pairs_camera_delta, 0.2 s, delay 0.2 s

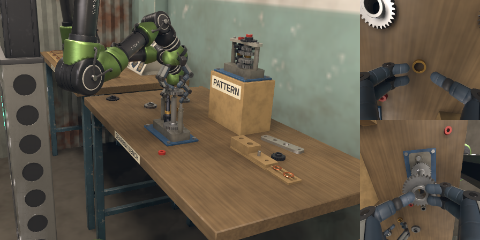R -18 -108 1404, -2 94 33, -89 14 -43, 17, tips 0 -17 128, 12 17 131, -12 18 131. L -17 -70 1749, -3 95 32, 85 -14 51, 33, tips 0 26 129, 12 -25 130, -12 -24 130. Base. Camera 529, 3 -95 -32

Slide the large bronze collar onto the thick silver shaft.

R: position x=-2 y=+25 z=+7 rotation rx=+0.1 ry=+0.3 rz=-0.8 grip=-15 thumb thumb_x=+0 thumb_y=+8 thumb_z=-4 index index_x=+0 index_y=-8 index_z=-4 middle middle_x=+0 middle_y=-8 middle_z=-4 | L: position x=-2 y=+15 z=+5 grip=-1 thumb thumb_x=+0 thumb_y=+0 thumb_z=+0 index index_x=+0 index_y=+0 index_z=+0 middle middle_x=+0 middle_y=+0 middle_z=+0 | base forward=+0 left=+0 turn_left=+0.0
